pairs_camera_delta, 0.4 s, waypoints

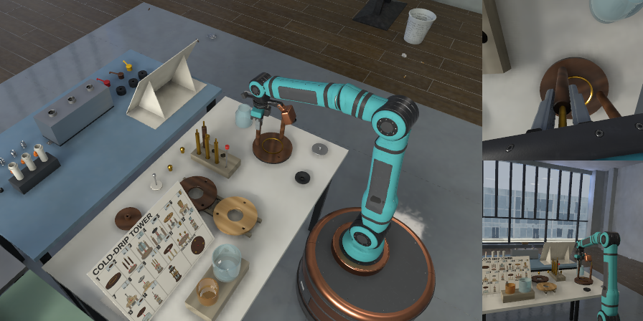R 81 -160 1730, -2 66 75, 38 -69 61, 21. Base. Camera 1340, 2 -66 -75

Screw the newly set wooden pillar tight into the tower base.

position x=+0 y=+0 z=+0 rotation rx=+0.7 ry=-26.3 rz=-30.0 grip=+12
